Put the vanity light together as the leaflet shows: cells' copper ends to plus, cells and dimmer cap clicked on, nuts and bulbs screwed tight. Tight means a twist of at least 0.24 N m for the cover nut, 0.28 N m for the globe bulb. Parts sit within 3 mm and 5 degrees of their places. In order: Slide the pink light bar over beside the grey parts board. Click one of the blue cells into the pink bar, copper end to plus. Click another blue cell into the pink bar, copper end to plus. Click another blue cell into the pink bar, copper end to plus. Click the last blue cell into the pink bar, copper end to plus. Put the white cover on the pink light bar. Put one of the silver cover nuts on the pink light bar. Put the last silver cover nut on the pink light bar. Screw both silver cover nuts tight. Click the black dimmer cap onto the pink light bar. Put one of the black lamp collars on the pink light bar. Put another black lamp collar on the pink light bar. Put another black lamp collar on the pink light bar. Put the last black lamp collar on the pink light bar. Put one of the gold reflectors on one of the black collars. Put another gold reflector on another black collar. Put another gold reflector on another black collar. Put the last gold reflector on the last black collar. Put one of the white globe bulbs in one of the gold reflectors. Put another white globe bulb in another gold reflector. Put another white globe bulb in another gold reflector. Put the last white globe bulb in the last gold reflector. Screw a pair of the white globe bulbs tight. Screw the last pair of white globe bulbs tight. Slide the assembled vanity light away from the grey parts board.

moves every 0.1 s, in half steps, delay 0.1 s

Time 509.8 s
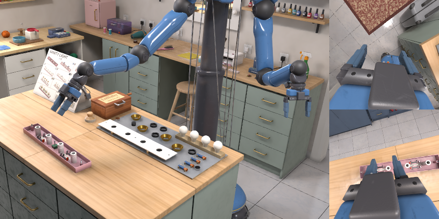C525 R385693649450571451430500571046e475646731 L667697670506597475400505494094e646678754

hold
R502502500 L500502500
R502512500e502514502 L500512500e500512500
R500524502e502528502 L500524502e500526500
R500536502e500538500 L500536502e500538500
R498544500e500540500 L500544500e500542502
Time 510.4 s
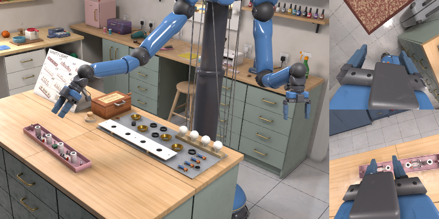C525 R386698649450571451430500571046e475651731 L667703671506597475400505494094e646683754

R500552498e500542500 L500552500e500544504
R500550500e500542500 L500550500e500544502
R500542500e500544500 L500542500e500542500
R500540500e500542500 L500542500e500542500
R500540500e500542500 L500542500e500542500
